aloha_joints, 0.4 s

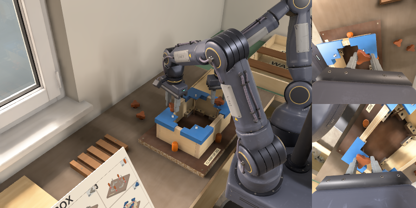R joints -5 22 26 119 -33 56 -82, 345 -91 144, 0 0 -100, 71 71 0, 39. L joints -30 32 -11 95 -15 61 103, 459 90 170, 0 1 -100, 96 -26 0, 39. Torso joints 464. Base. Camera -67 907 908, 48 -64 -60, -80 -60 1
[-0.519, 0.558, -0.195, 1.657, -0.265, 1.073, 1.794, 0.35, -0.090, 0.389, 0.460, 2.085, -0.576, 0.978, -1.430, 0.35, 0.464, 0.000, 0.000, 0.000]

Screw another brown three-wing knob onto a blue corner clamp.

[-0.518, 0.562, -0.197, 1.657, -0.263, 1.068, 1.801, 0.22, -0.088, 0.387, 0.459, 2.084, -0.577, 0.979, -1.432, 0.22, 0.464, 0.000, 0.000, 0.000]
